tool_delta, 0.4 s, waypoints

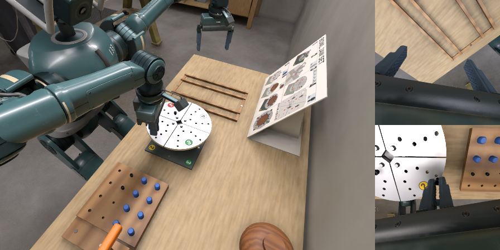R -75 473 401, 0 100 -1, -17 -1 -98, 8. L 122 414 796, 1 100 1, -99 1 -15, 106. Base. Camera 617, 4 75 67, 100 -5 0

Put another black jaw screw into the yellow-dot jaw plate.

R524442500501500487492 L500500500 B500500500
